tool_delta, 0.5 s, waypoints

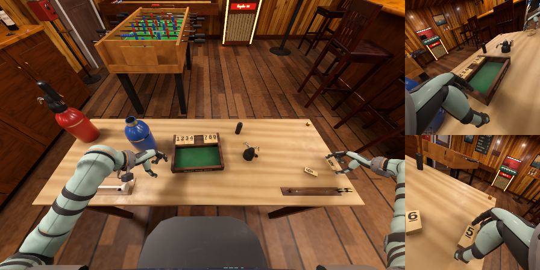R 587 563 259, -42 91 -1, -2 0 100, 41, tips 13 3 105, 13 77 106, 5 37 62. L -162 491 215, 38 91 -18, -43 0 -90, 37, tips 13 -5 104, 13 -73 105, 5 -37 62. Base. Head 0 46. Camera 581, 0 80 60, 100 0 0

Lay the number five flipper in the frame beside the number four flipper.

R498503504499500501491t500506500i500493500m500500499 L500499500500500500501t500500500i500500500m500500499 B500500500 E500500
